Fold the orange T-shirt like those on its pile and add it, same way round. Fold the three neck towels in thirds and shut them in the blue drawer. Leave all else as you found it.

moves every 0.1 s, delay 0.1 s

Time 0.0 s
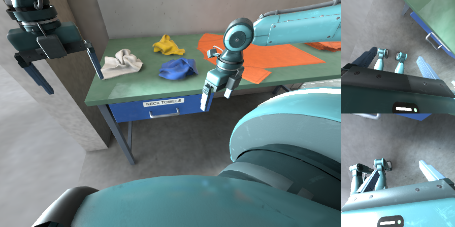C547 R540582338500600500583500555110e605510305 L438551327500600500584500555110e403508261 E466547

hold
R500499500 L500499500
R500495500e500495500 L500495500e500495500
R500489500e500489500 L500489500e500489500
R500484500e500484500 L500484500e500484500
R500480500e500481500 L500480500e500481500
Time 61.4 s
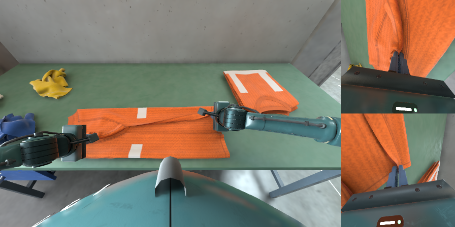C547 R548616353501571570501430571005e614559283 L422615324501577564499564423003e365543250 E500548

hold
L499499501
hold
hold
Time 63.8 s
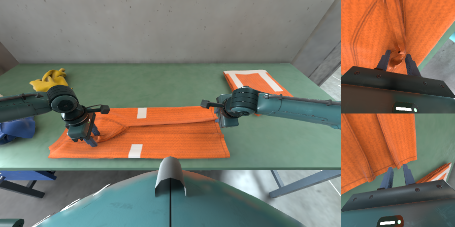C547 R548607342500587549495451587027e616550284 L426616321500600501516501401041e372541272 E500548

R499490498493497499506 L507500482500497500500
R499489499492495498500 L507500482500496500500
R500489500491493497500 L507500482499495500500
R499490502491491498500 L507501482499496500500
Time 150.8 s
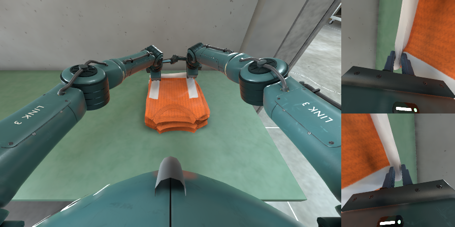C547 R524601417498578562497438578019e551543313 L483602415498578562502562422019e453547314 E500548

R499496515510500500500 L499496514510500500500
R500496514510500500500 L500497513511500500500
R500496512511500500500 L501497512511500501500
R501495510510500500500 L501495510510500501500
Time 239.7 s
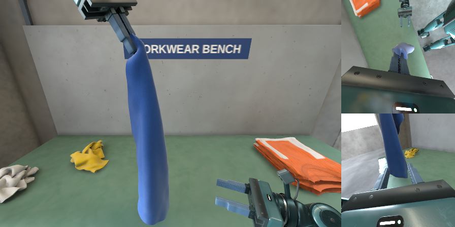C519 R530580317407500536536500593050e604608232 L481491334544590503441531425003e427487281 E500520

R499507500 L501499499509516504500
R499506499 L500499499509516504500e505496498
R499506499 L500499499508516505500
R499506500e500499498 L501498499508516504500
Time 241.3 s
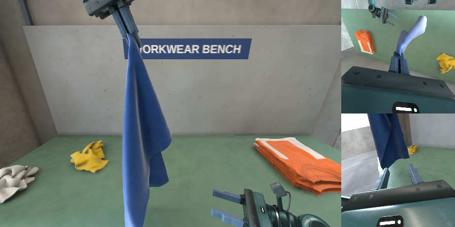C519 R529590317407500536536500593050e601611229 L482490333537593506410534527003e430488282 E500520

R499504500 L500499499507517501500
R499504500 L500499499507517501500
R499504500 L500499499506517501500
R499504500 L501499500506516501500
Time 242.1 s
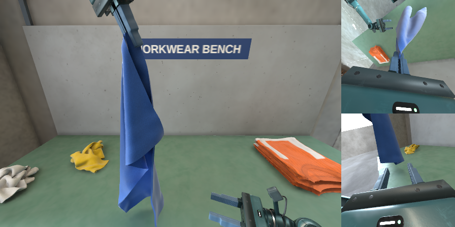C519 R528593317407500536536500593050e599612228 L482489332537593505433523570003e430489283 E500520

L500500500503507500500
R499501499 L500500500502506500500
L500499499502504500500
R500500500
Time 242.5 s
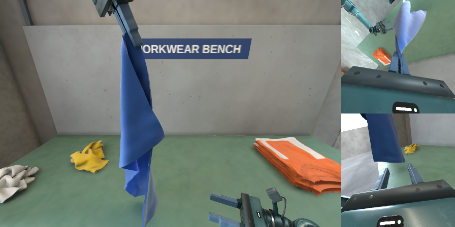C519 R527594317407500536536500593050e599612228 L482489332537593505440520578003e430489284 E500520

hold
hold
hold
L500500500 E500512
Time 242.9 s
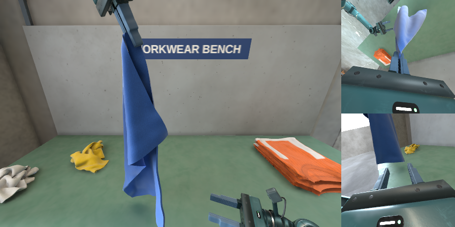C519 R527594317407500536536500593050e599612228 L483489332537593506440519578003e430489284 E500520

E500538
E500568
L500500500500501500500 E500587
E500584
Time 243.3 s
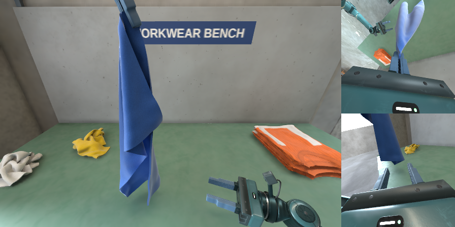C527 R527591318407500536536500593050e599609228 L482486332537593506440519578003e430486284 E500527

E500560
hold
hold
hold
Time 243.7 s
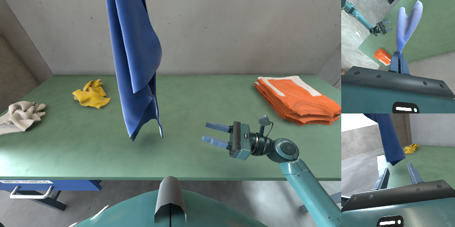C544 R527585321407500536536500593050e599603231 L482480335537593506441519578003e430480287 E500544

hold
hold
hold
hold
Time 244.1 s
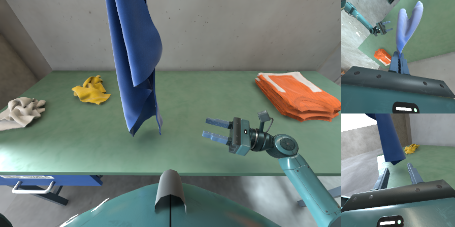C544 R527585321407500536536500593050e599602231 L482480335537593506441519578003e430480287 E500545

hold
hold
hold
hold
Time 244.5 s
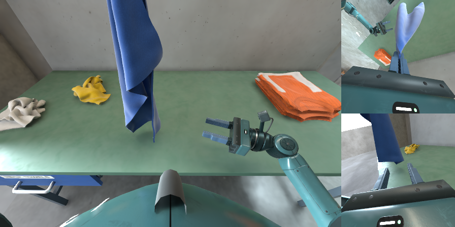C544 R527585321407500536536500593050e599602231 L482480335537593506441519578003e430480287 E500545

hold
hold
hold
hold
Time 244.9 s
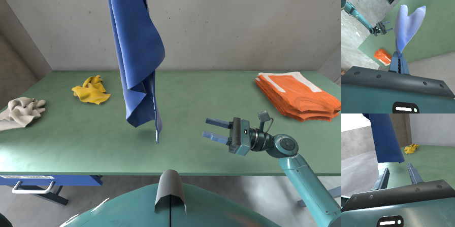C544 R527585321407500536536500593050e599602231 L482480335537593506441519578003e430480287 E500545

hold
hold
hold
hold
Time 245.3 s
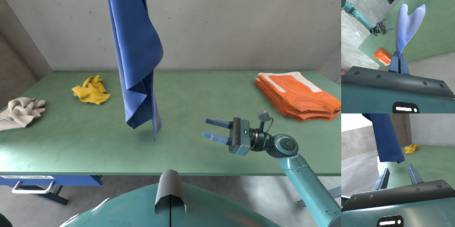C544 R527585321407500536536500593050e599602231 L482480335537593506441519578003e430480287 E500545

hold
hold
hold
hold
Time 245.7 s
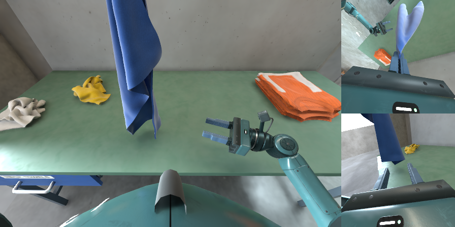C544 R527585321407500536536500593050e599602231 L482480335537593506441519578003e430480287 E500545

hold
hold
hold
hold
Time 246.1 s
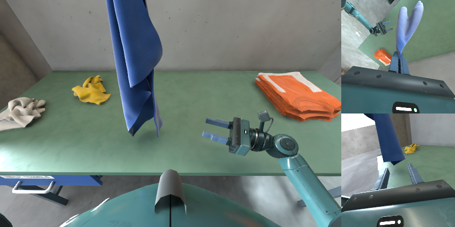C544 R527585321407500536536500593050e599602231 L482480335537593506441519578003e430480287 E500545

hold
hold
hold
hold
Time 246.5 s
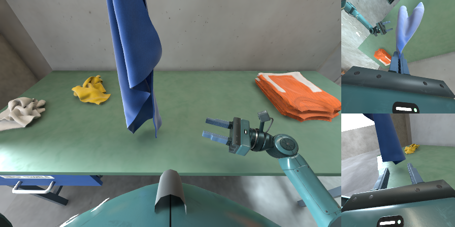C544 R527585321407500536536500593050e599602231 L482480335537593506441519578003e430480287 E500545

hold
hold
hold
hold
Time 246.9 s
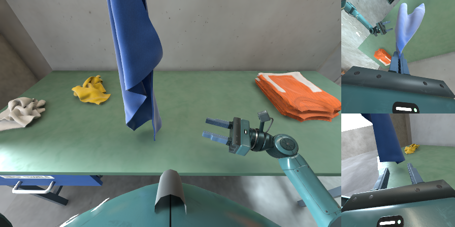C544 R527585321407500536536500593050e599602231 L482480335537593506441519578003e430480287 E500545

hold
hold
hold
hold
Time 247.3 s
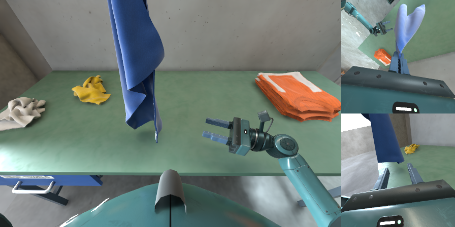C544 R527585321407500536536500593050e599602231 L482480335537593506441519578003e430480287 E500545

hold
hold
hold
hold
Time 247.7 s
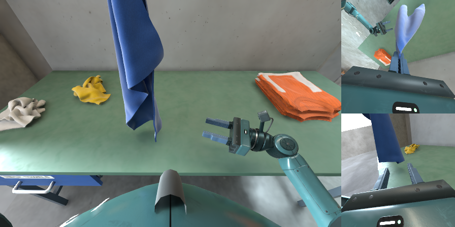C544 R527585321407500536536500593050e599602231 L482480335537593506441519578003e430480287 E500545

hold
hold
hold
hold
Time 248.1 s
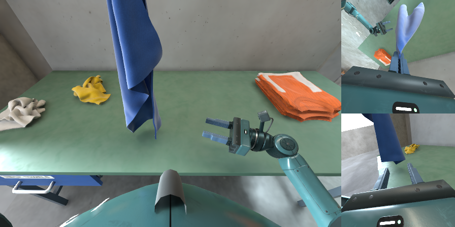C544 R527585321407500536536500593050e599602231 L482480335537593506441519578003e430480287 E500545

hold
hold
hold
hold
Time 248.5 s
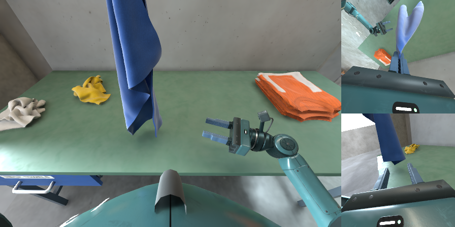C544 R527585321407500536536500593050e599602231 L482480335537593506441519578003e430480287 E500545

hold
hold
hold
hold
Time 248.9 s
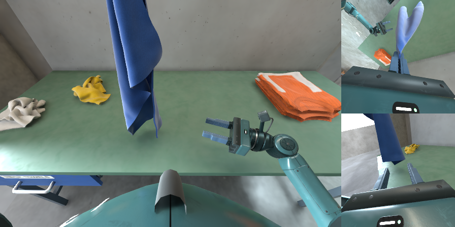C544 R527585321407500536536500593050e599602231 L482480335537593506441519578003e430480287 E500545

hold
hold
hold
hold
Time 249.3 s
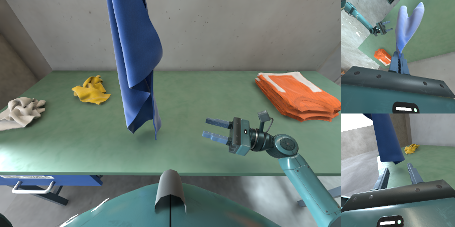C544 R527585321407500536536500593050e599602231 L482480335537593506441519578003e430480287 E500545

hold
hold
hold
hold
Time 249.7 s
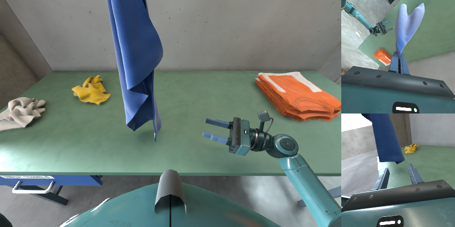C544 R527585321407500536536500593050e599602231 L482480335537593506441519578003e430480287 E500545

hold
hold
hold
hold
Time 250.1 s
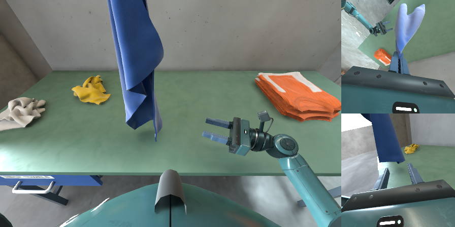C544 R527585321407500536536500593050e599602231 L482480335537593506441519578003e430480287 E500545

hold
hold
hold
hold
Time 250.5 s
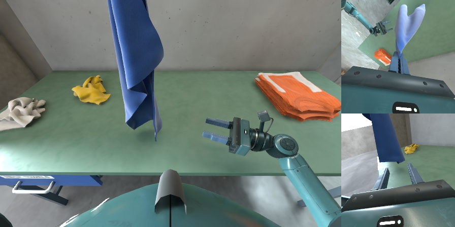C544 R527585321407500536536500593050e599602231 L482480335537593506441519578003e430480287 E500545

hold
hold
hold
hold
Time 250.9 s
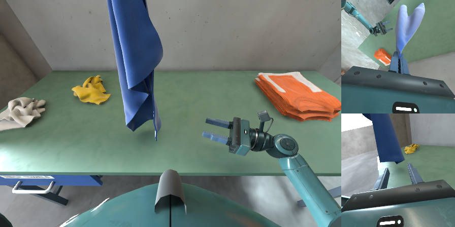C544 R527585321407500536536500593050e599602231 L482480335537593506441519578003e430480287 E500545

hold
hold
hold
hold
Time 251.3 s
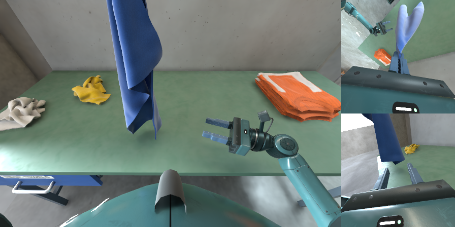C544 R527585321407500536536500593050e599602231 L482480335537593506441519578003e430480287 E500545

hold
hold
hold
hold
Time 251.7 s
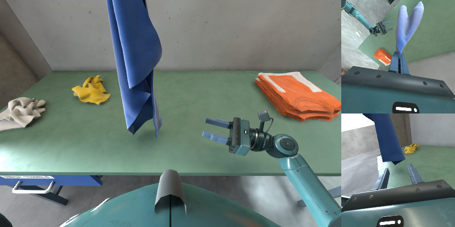C544 R527585321407500536536500593050e599602231 L482480335537593506441519578003e430480287 E500545

hold
hold
hold
R500496501500498500500
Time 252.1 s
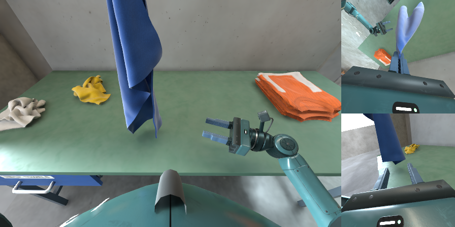C544 R527585321407500536536500593050e599602231 L482480335537593506441519578003e430480287 E500545

R500491502500495499500
R500486504500492499500
R500481506500490499500
R499475507500487499500
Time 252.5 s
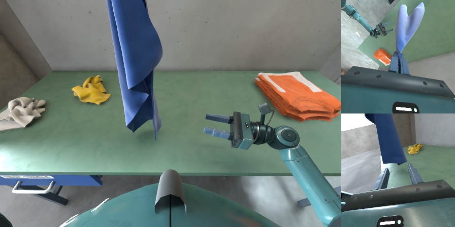C544 R527579322403502525525500597050e602601240 L482480335537593506441519578003e430480287 E500545

R498471507500485498496
R497470508500484498500
R497469508500484498500
R496469508500485498500
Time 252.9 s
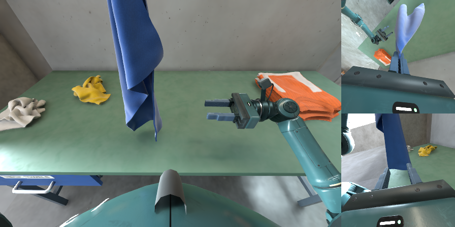C544 R526566326400505502502499600046e603595260 L482480335537593506441519578003e430480287 E500545

R495468508500484498500
R494467508500484498500
R493468508500485498500
R490467508501486498500
